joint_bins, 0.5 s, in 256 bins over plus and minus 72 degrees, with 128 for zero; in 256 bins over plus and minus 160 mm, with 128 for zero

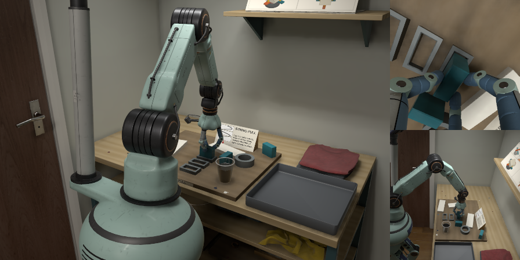R joints -15 37 101 1 34 14, 478 148 876, 0 5 -100, 100 1 0, 29, tips 0 -26 147, 18 11 145, -18 11 145. Torso joints 295. Base. Camera -643 -587 1489, 75 54 -37, 58 -82 -2

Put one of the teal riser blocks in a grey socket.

126 130 127 123 128 133 80 128 118 129 135 134 129 120 134 129 128 128 128 128
